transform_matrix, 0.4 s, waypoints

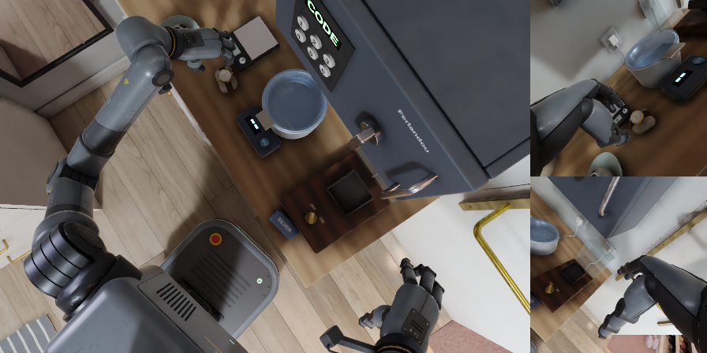R 386 -201 1208, 0 0 -100, 100 0 0, 96, tips 17 -13 122, 29 106 123, 6 107 125, -18 107 121. L 522 369 965, 7 -3 -100, -89 45 -8, 46, tips 17 -16 123, 26 -78 125, 6 -78 125, -15 -78 121. Camera 339 35 1906, 7 7 -100, 68 -73 0
right matrix: 0.002 1.000 0.000 0.386 1.000 -0.002 0.000 -0.201 0.000 0.000 -1.000 1.208; gripper: 0.096; thumb: 0.017 -0.013 0.122; index: 0.029 0.106 0.123; middle: 0.006 0.107 0.125; ring: -0.018 0.107 0.121
left matrix: -0.447 -0.892 0.073 0.522 -0.895 0.446 -0.030 0.369 -0.006 -0.079 -0.997 0.965; gripper: 0.046; thumb: 0.017 -0.016 0.123; index: 0.026 -0.078 0.125; middle: 0.006 -0.078 0.125; ring: -0.015 -0.078 0.121

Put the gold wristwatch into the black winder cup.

left matrix: -0.513 -0.856 0.066 0.522 -0.858 0.512 -0.036 0.350 -0.003 -0.075 -0.997 0.951
